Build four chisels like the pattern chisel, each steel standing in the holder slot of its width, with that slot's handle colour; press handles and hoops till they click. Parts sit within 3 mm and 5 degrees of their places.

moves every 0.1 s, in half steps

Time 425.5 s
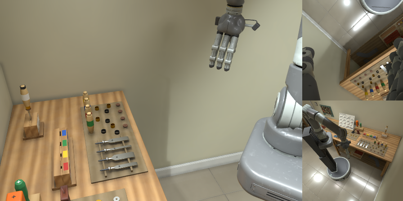C532 R581622521500600500451500413152t500408676i530590678m500590678r470590678e607516433

hold
B500500497
B500500490
B500500479
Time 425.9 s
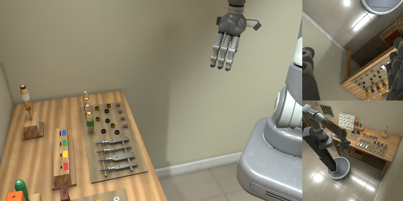C532 R583622521500600500449500414152t500408676i530590678m500590678r470590678e608516433

B500500469
R503500500 B500500460
B500500451
B500500443
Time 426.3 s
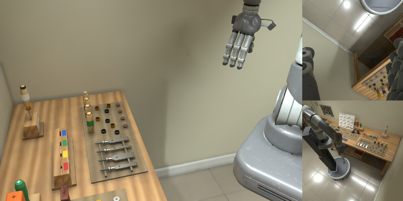C532 R600622524500600500438500422152t500408676i530590678m500590678r470590678e612516433

R501500501 B500500436
B500500431
B500500427
B500500423
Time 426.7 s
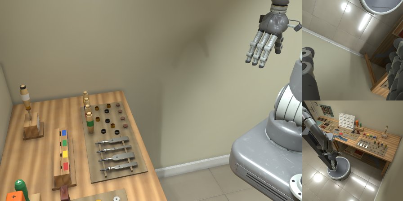C532 R624622525500600500424500435152t500408676i530590678m500590678r470590678e620516433

R501500498 B500500421
B500500421
B500500423
B500500425
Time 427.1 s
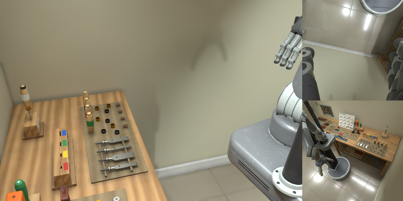C532 R659622518500600500410500457152t500408676i530590678m500590678r470590678e628516431

B500500428
B500500432
B500500439
B500500447
